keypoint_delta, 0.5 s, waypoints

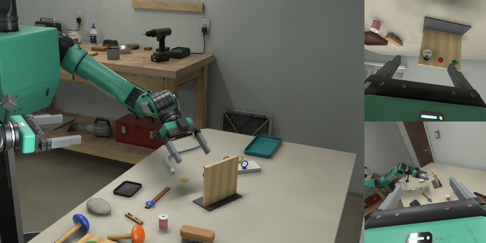R -278 376 1026, 81 9 58, 56 15 -81, 110. L 42 555 1300, 50 63 -60, 76 1 64, 110. Camera 707, 1 32 95, 100 -2 0

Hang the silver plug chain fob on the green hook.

R500500500501501500500500500 L518544487479476460544478515
